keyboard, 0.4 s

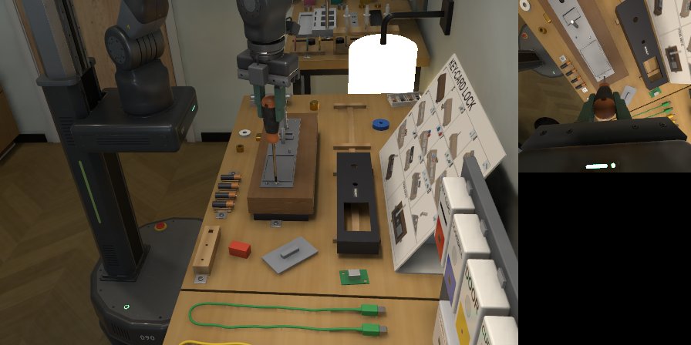R -13 477 910, 0 100 0, 86 0 -51, 31. Camera 721, -4 56 83, 100 8 0

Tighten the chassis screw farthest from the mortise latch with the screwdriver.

> f6 e28 x9
